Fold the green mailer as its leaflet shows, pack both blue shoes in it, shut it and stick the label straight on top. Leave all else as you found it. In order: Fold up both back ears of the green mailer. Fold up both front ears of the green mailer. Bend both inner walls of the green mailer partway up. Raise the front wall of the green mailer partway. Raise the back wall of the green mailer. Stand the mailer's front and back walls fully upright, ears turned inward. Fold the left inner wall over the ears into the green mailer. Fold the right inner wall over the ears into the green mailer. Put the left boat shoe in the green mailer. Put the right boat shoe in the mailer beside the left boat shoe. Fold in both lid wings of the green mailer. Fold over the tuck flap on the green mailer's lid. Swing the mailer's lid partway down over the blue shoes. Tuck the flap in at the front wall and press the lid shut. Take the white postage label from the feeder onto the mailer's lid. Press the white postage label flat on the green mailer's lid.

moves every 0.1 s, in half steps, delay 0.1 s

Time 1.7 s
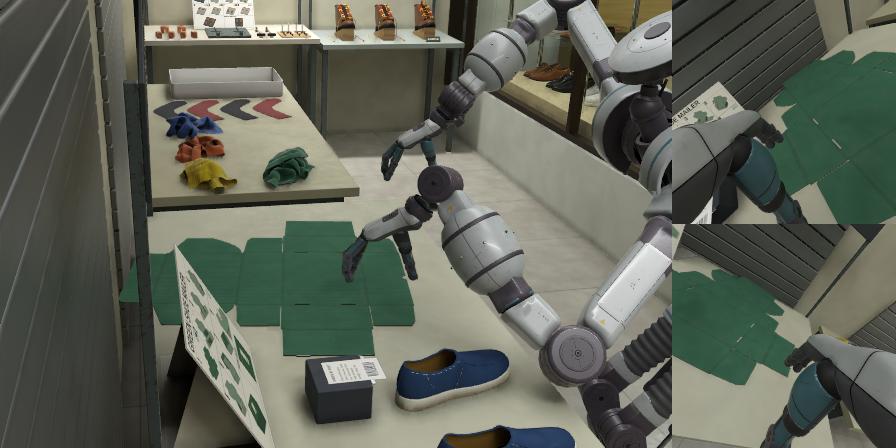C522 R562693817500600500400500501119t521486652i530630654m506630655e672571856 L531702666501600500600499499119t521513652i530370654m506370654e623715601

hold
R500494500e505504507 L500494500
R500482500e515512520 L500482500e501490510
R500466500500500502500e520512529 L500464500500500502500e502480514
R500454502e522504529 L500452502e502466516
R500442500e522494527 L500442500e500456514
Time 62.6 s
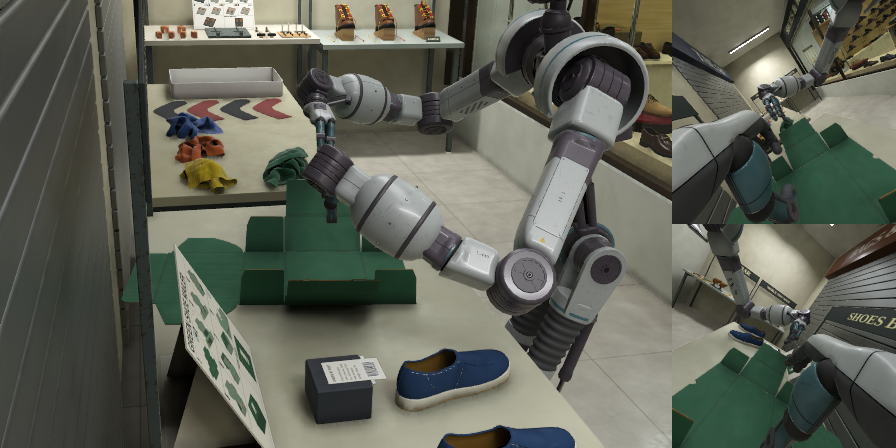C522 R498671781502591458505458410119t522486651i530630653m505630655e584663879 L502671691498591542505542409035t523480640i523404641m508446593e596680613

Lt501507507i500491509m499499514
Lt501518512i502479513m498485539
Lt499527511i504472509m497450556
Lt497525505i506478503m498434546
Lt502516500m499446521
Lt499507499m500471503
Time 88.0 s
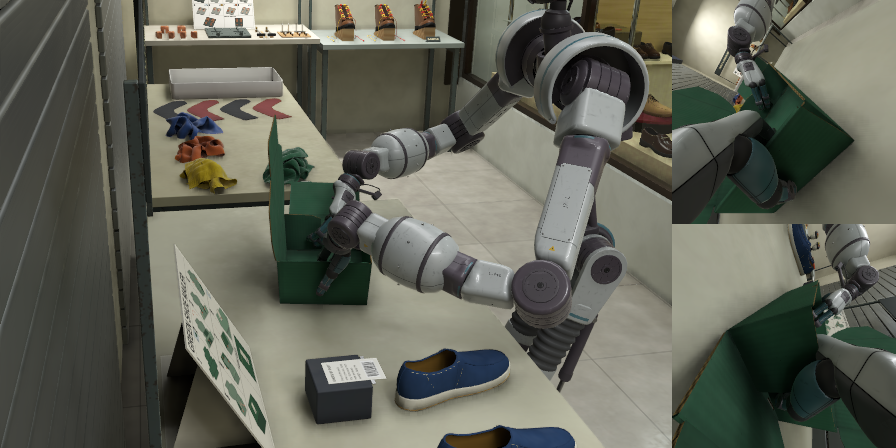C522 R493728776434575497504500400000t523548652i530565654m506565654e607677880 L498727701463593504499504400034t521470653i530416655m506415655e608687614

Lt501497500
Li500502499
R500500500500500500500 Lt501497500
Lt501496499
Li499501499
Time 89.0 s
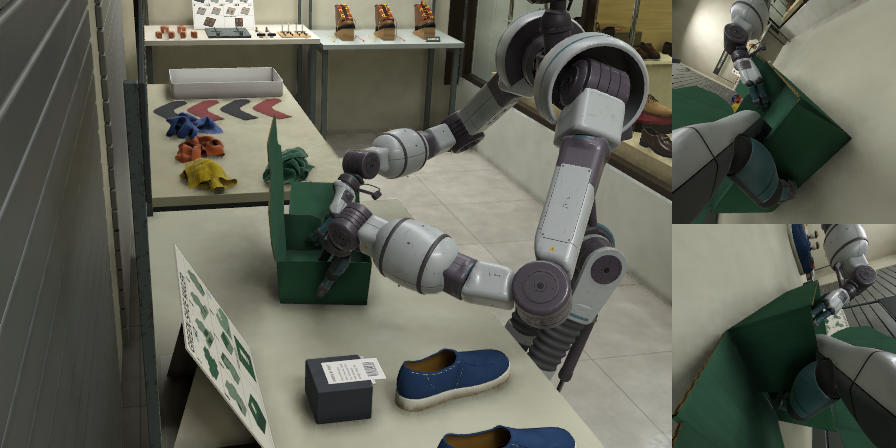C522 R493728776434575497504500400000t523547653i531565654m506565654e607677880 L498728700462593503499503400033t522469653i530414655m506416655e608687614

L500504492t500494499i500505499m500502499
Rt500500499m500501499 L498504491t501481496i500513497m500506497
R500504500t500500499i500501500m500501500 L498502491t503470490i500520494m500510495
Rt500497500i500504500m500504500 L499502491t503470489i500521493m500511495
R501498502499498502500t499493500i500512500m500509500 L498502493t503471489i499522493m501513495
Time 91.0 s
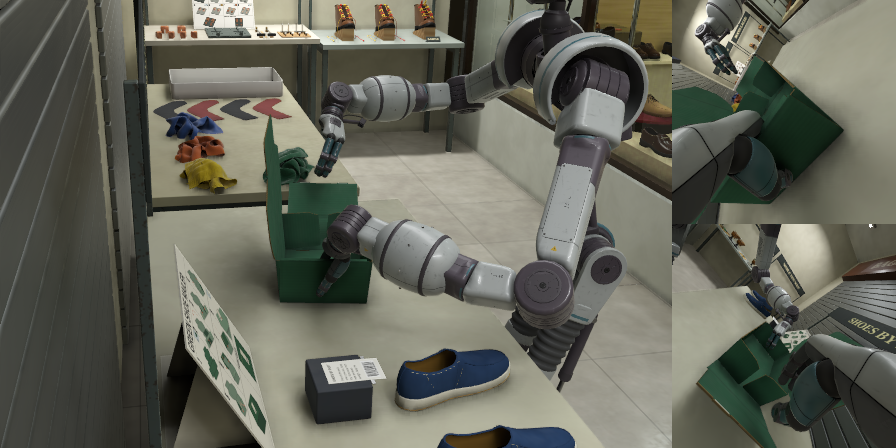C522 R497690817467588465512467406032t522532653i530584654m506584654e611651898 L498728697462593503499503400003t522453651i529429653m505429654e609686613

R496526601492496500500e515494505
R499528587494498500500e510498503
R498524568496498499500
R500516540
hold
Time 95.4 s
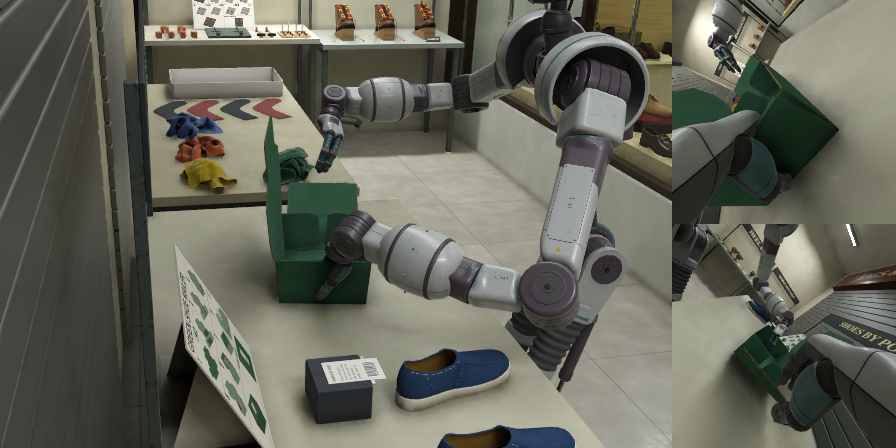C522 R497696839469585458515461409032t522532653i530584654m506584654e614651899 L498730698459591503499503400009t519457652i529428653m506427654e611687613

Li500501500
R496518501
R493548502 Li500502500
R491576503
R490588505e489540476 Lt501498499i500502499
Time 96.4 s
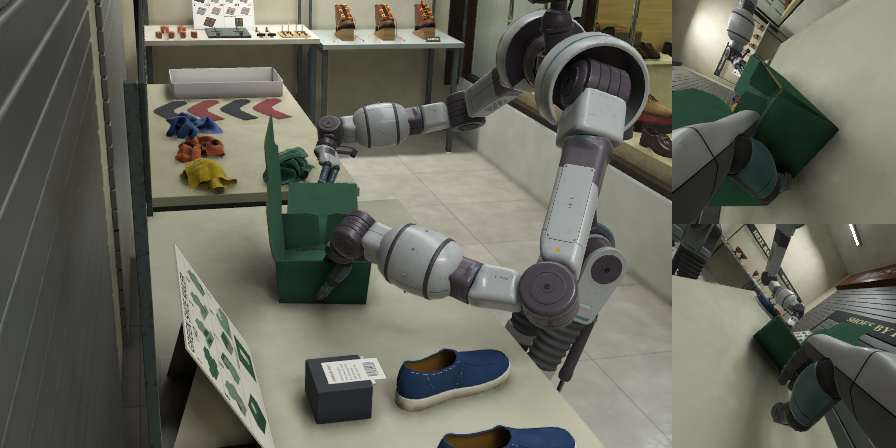C522 R495722840469584456516459410032t522532653i530584654m506584654e610664890 L498731698459591503498503400008t520456652i529429653m506427654e611687613

R496462424484494499500e493518483 Lt501497499
R497442422479492500500e488518484
R498442418477492499500e487522479
R497448413477492499500e485526474
R496450409477492499500e482528469
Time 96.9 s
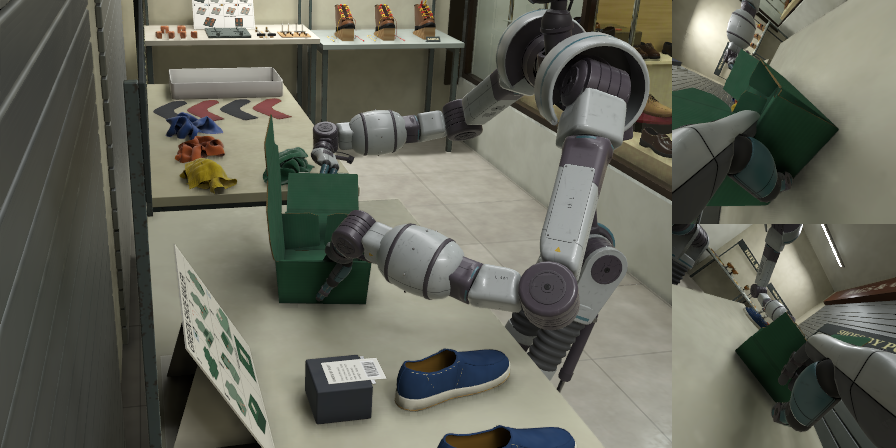C522 R494713820473577442521446418032t522532653i530584654m506584654e607670885 L498731698459591503499503400008t520456652i529429653m506427654e611687613

R497458405480492498500e482530469
R498464403485494500500e484528470
R500472404492498500500e487526473
R502476404494500500500e489522476
R503490413502502501500m499500501 Li500502500
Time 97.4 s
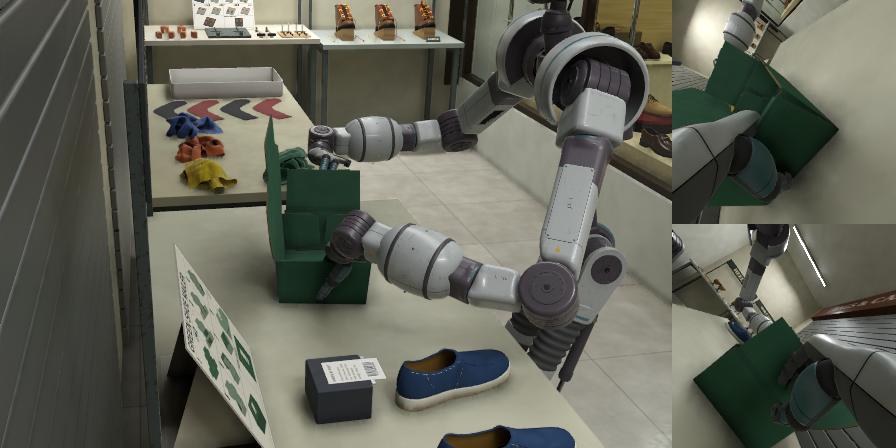C522 R494702795476568430525435428032t522532653i530584654m506584654e603676878 L498731698459591503499503400008t520456652i529429653m506427654e611687613

R504506426516506501500
R502518444527510500500 Lt500497499
R506526458534512500500
R509532471535512500500i500503501m501500499
R512534483537514501500 Li500501499
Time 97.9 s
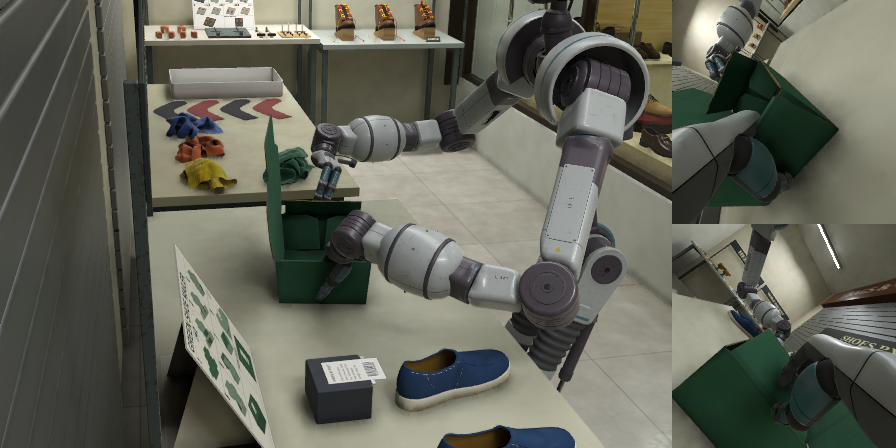C522 R495703778473578444520447417031t522532653i529582654m505584655e601675878 L498731698459591503499503400008t520456652i529429653m506427654e611687613

R511530491529510500500i501503501e494466525
hold
R500508500504502501500
hold
hold
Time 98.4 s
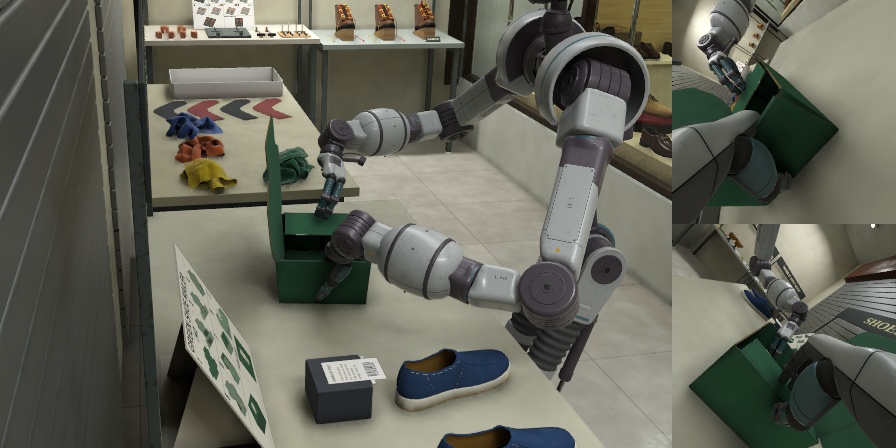C522 R497708776468587462514464408033t522532653i530586655m506584654e600669883 L498731698459591503499503400008t519456652i529429653m506427654e611687613

Lt501496499
R497512497509502499500i501499500
R496524493523506501500
R495538490534510504500i501498500
R495552488536512505500
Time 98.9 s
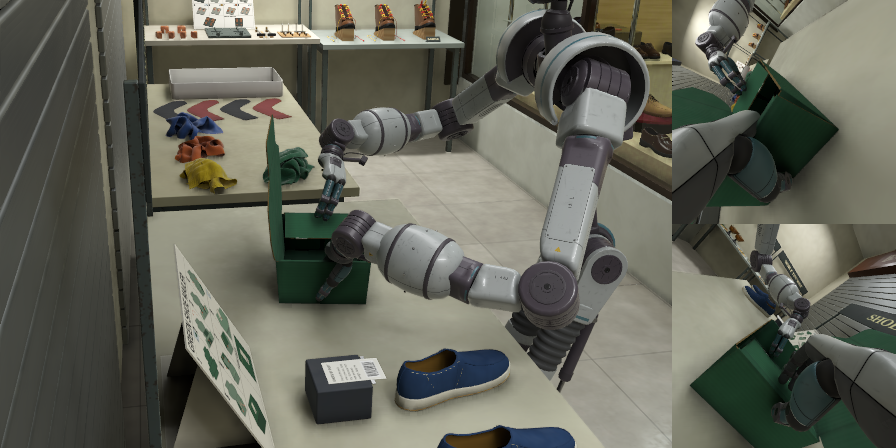C522 R497709776467589468512470405033t522532653i530586655m506584654e598668883 L498731698459591503499503400008t520456652i529429653m506427654e611687613

R495552490532512505500i500497500
R496556493524508503500
R497558495516506501500i499497500
R497556497510504501500 Li500502500
R496544499506502500500
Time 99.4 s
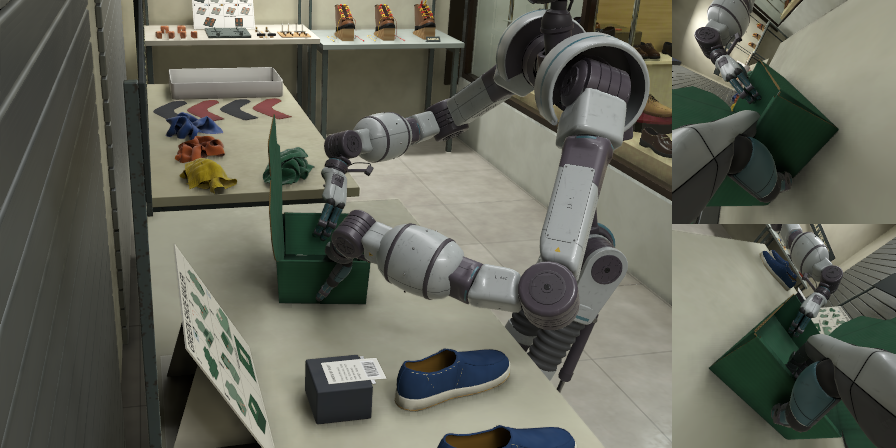C522 R497722775463593493504494400034t521531654i530585655m506584654e594669880 L498731698459591503499503400007t520456652i529429653m506427654e611687613

Ri500497499
R498508499
Rt500502499
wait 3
R500504500
Rt500502500
hold
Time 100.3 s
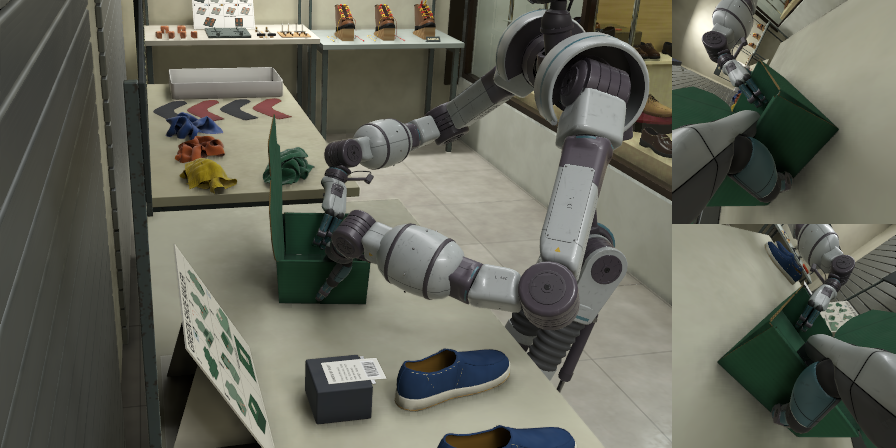C522 R496728775463593495503496400033t521531653i530584655m506584654e594671879 L498731698459591503499503400007t520456652i529429653m506427654e611687613

Rt501502500i500499499 Li500501499
hold
Rt501501500m500499500
R499502502t501500500i500501500m500496500 Lt500496499
R498502506i500502500
R498504508m500496500
R496504507t501512498i500494499m500497499
R496504507t502524494i500485497m500493497
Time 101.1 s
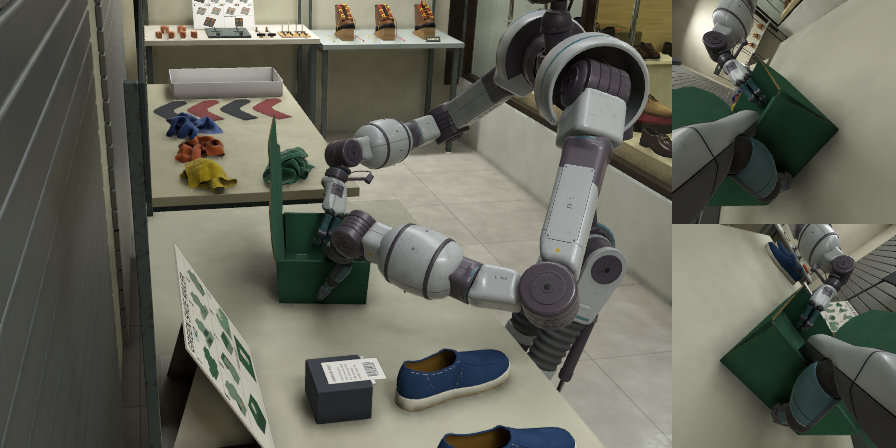C522 R497728776463593495503496400032t522531653i530586654m506582655e595670879 L498731698459591503499503400007t519456652i529429653m506427654e611687613

R495504509t503532489i500479494m500490495
R497504510m500490496
R497504510t502527490i499479494m500488496 Li500502500
R496502505
Rt502524491m500490497
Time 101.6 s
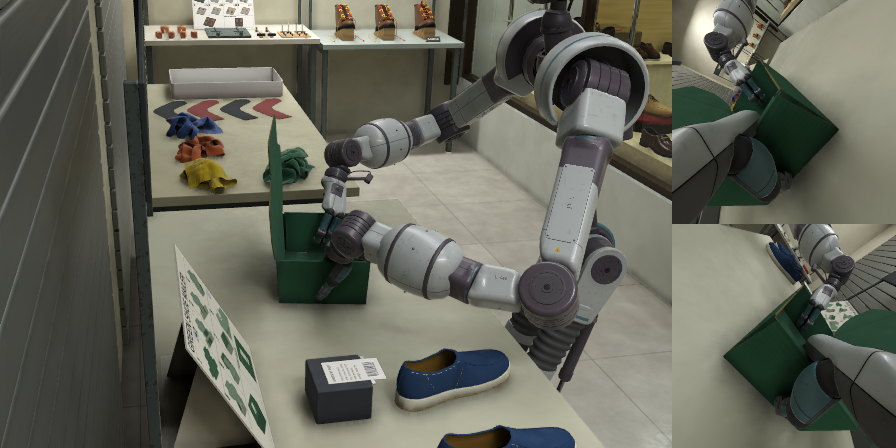C522 R496729778463593495503496400012t522544651i529577652m506577652e595670880 L498731698459591503499503400007t519456652i529429653m506427654e611687613

Rt503523491i500486495
R498500499
Rt503523491i500488496m501493498
R499500496i500488497
Rt503522491i500488496
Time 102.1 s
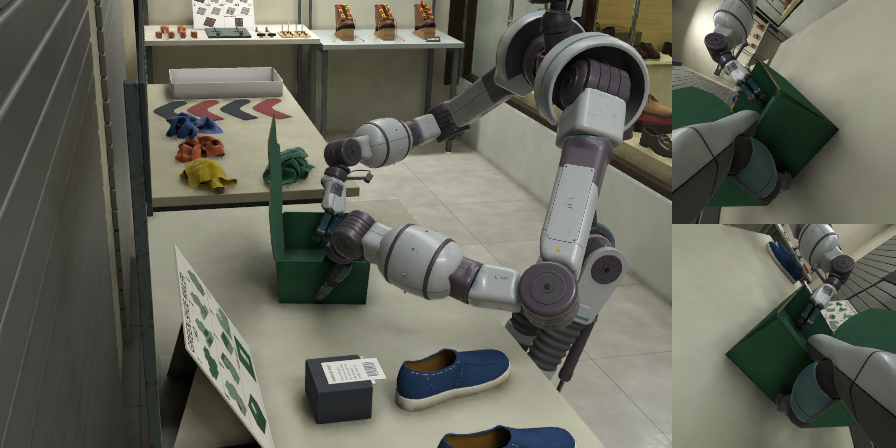C522 R496728778463593496503496400004t522548650i529572651m506572652e595669881 L498731698459591503499503400007t519456652i529429653m506427654e611687613

Rt503523491i500487496m500493498 Lt501496499
R499500498t503524490i500486495m500492498 Li500502499
hold
R497498497t503526490i499485494m500491497
Rt503523492i499487496m500493498
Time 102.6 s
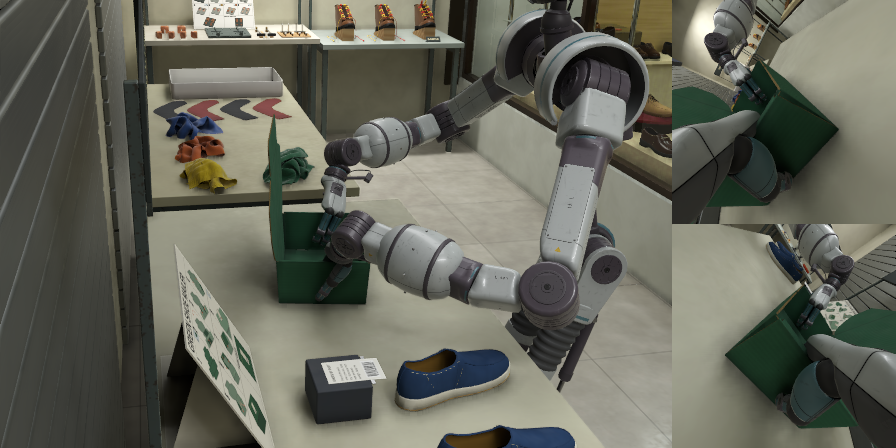C522 R496728778463593495503496400003t522547651i530571652m506571653e595669881 L498731698459591503499503400007t520456652i529429653m506427654e611687613

Rt503526490i499486495m500492497 Li499501499
Ri500485494
Rt504528488i500483493m501489496
hold
R499502498t503525490i500485494m500490496 Li501501500
R501508498501502504500t502521492i500488496m500492497
R501514498500502508500t502518494i500490497m500493498
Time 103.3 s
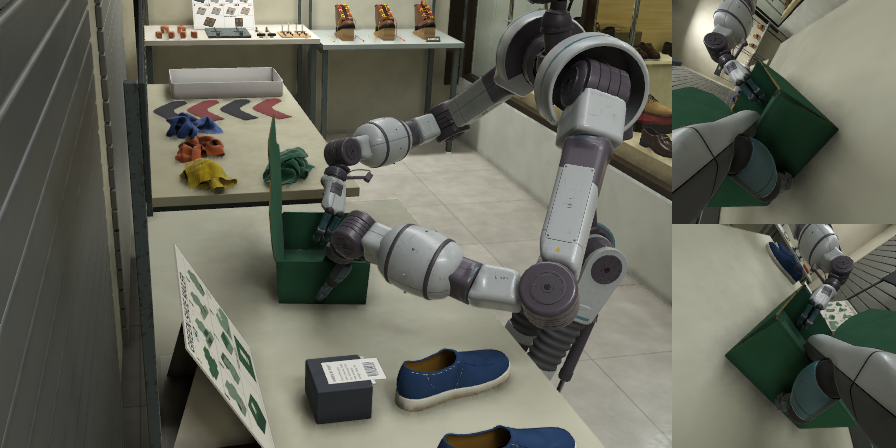C522 R496728778462593495503496400003t522547652i530571653m506571654e595669881 L498731698459591503499503400008t520456652i529429653m506427654e611687613

R501518498499500510500t502516495i500492498m501494498
R500522500500500508500t502515496i500493498m500495498
R500528500502500509500t502514496i500494498
R500532500502500509500t503513496i500495498
R498530499t503513496m500496498
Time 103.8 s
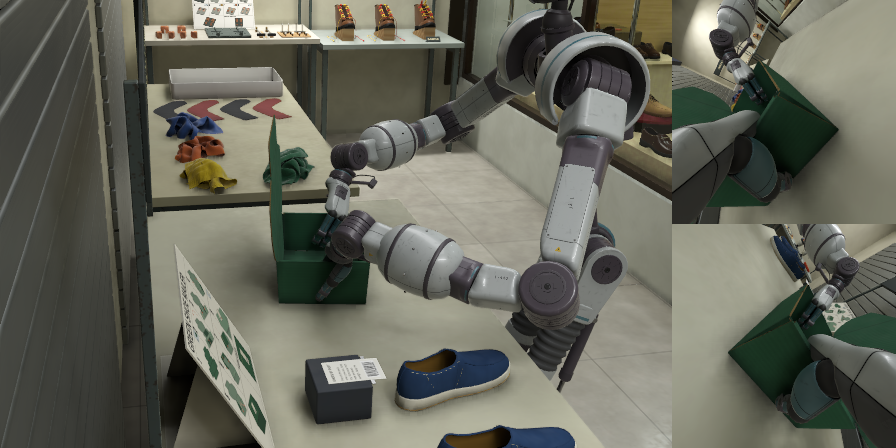C522 R496729778454589495503496400004t520546652i530570653m506571654e599670881 L498731698459591503499503400008t519456652i529429653m506427654e611687613

Rt502512496 Li500502500
Lt501495499
hold
R498526501
Rt503512497
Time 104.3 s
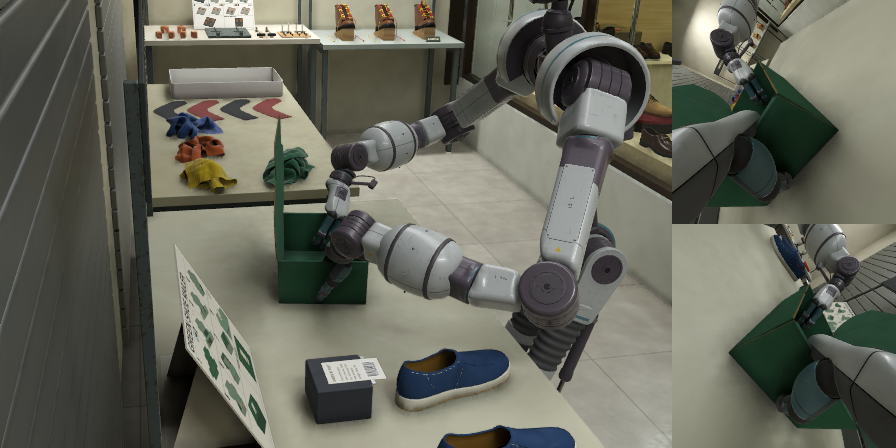C522 R496730778455589496503496400004t519546652i530570653m505571654e599670881 L498731698460591503499503400007t519456652i529429653m506427654e611687613

Rt502509498i500497499m501497499 Li500501500
R498526499499500502500t501503500i500499500m500499500 L495516503501500504500t502500499i500497500m500496500
R496526499501500498500t500499500i500501500m500501500 Lt503506499i500489500m500490500
R494524498501498498500 L494512505t504513500i500482500m500487500
R494520500500498500500t501500499i500501500m500501500 L493504504500498506500t504518500i500483501m500486500
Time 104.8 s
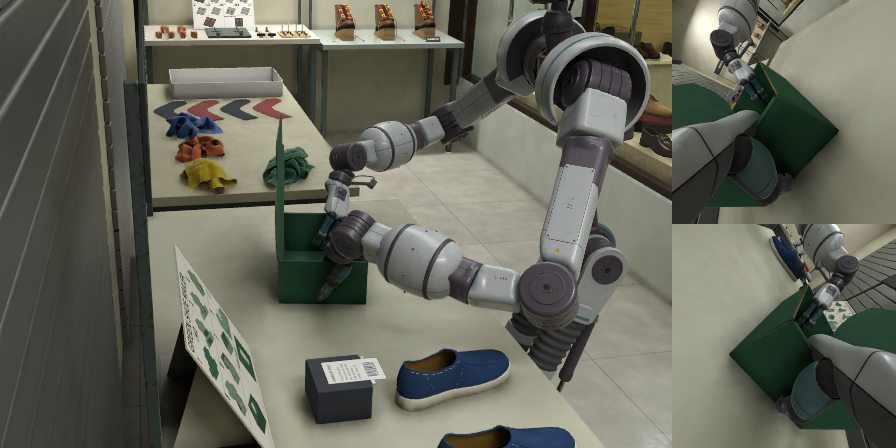C522 R497731777458591496502496400007t519543653i530571653m505571654e598671881 L498731698460592503499503400017t521459651i529423653m506421654e611687613

R494512500i500502500m500502500 L493494502t501517501i500487501m500488500
R495506503501500502500t501499499i500504500m500504500 L496482501t499514501i500489501m500488500
R495500503t502494500i500508501m500508500 L498458501500500500500t498512502i500489501m500489501
R498492501t502488500i500512501m500511500 L499438502t499511501i500489500m500489500
R500484500t502486501i500514501m500512501 L499416502499500496500t499511500i500489500m500489500
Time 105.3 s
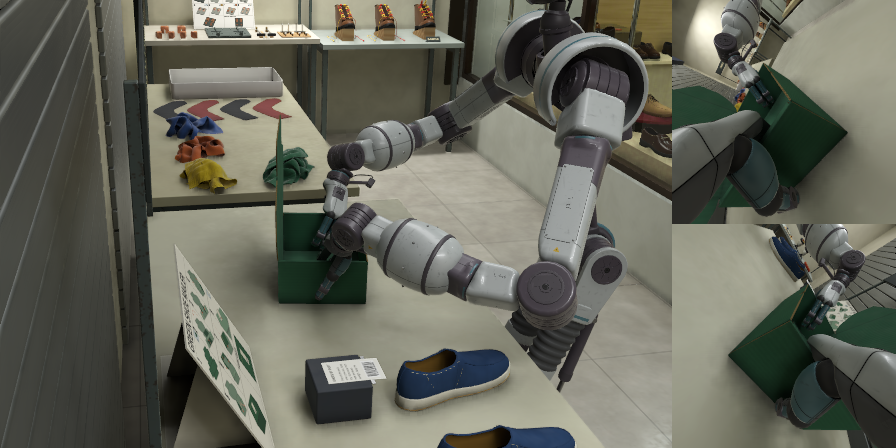C522 R496730777459591496503497400018t520539652i530577654m505577654e597670881 L497724699458591503500503400061t522483653i529401655m506401654e610687612

R502476501t501489501i500511501m500510501 L502404501500500494500t500511500i500489500m500489500
R502464501501500498500i500506500 L509400490500498492500t500512500i500489500m500489500
R501452498499500496500 L520412475501496490500t500510500i500491500m500491500
R499442498499500496500 L539440449499492489500t500506500e521468458
R501438498 L556470427499488489500
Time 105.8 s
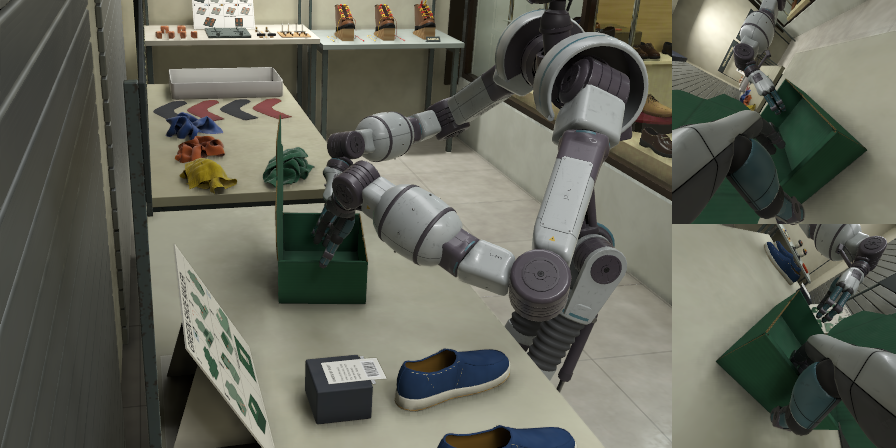C522 R496720777459591496503496400043t521526653i530590654m505589655e596667882 L500700695463593502502503400094t521499653i529385655m505385654e604678607

R503438497501500496500 L567488416497486489500
R502436499502500494500 L568486414499486489500
R498438506500498494500 L565490415500488487500
R494440513499498491500 L564494415498488487500
R492444525497496489500 L564496415498486487500
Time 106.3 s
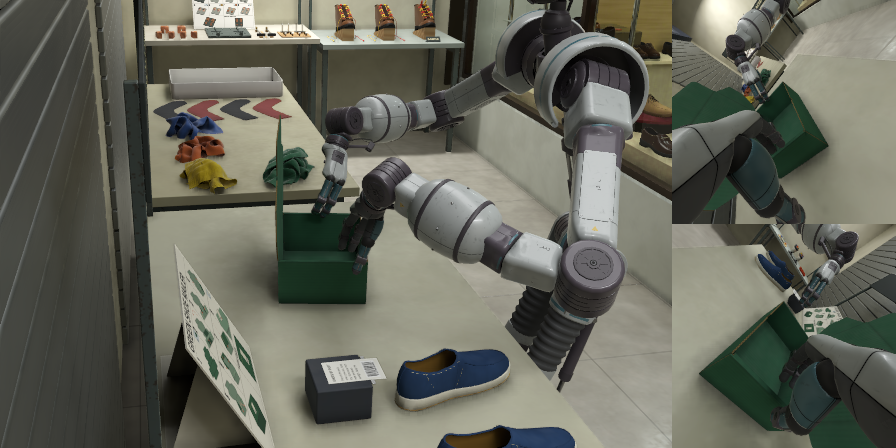C522 R496703778462593496503497400043t521526653i530590654m505589655e592662884 L517695674472596497514501401097t521501653i529384655m505384654e621666591

R491448535496494486500 L565496415497486489500e583420446
R491456537495494488500 L559498422499488489500
R491462535495494488500 L553500430499488489500
R493470531495494488500 L548504437499490489500e555412462
R489470528497496489500 L542504446500492492500e549416469
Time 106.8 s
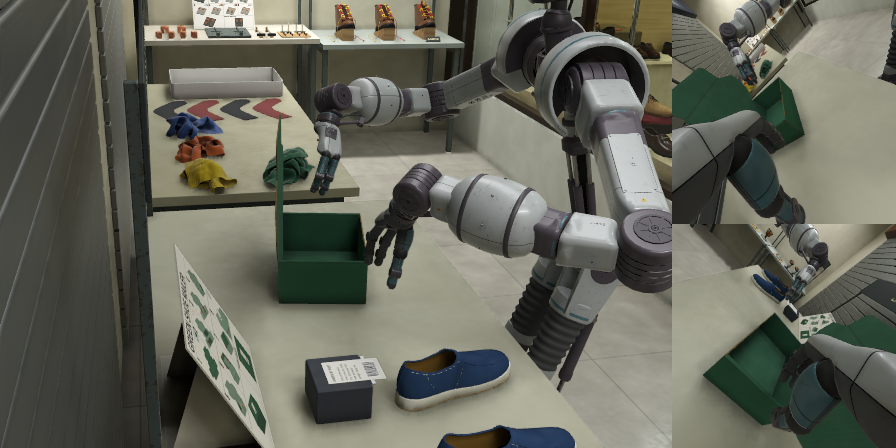C522 R494690786473596490508492401043t521526653i530590654m505589655e589655887 L533694654481598493526498403097t521501653i529384655m505384654e642646577

R492474527499496491500 L535502452500492494500e548460487
R493476523499496491500 L535504454498492493500e554518508
R493470529497496491500 L545504443498490493500e572570532
R491458537495494488500 L556506427498488491500e585580543
R489452543496492486500 L565512415500486487500e588558539
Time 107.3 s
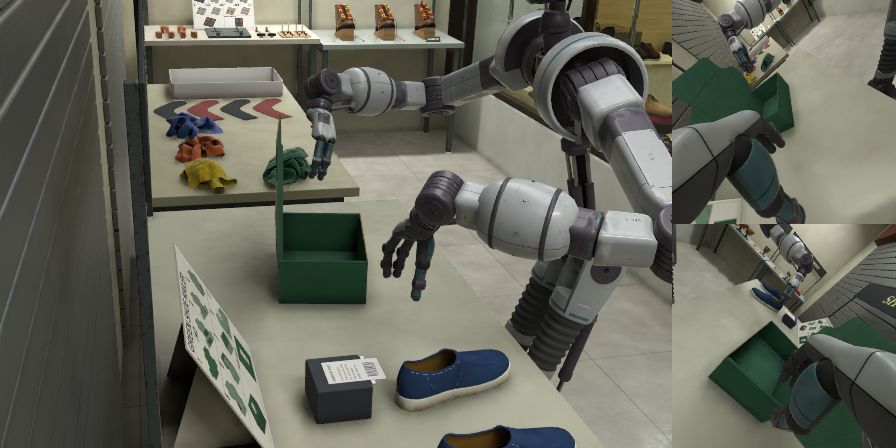C522 R492682793481597486511488401043t521526653i530590654m505589655e587651888 L544694640487599492533497406097t521501653i529384655m505384654e657642576

R489452543496492484500 L566514413500486487500
R487454544496492484500 L564516413500486487500
R487454544496492484500 L564518413500488487500
R487454544496492484500 L564520413500488487500
R490456541496494484500 L564522415500486487500
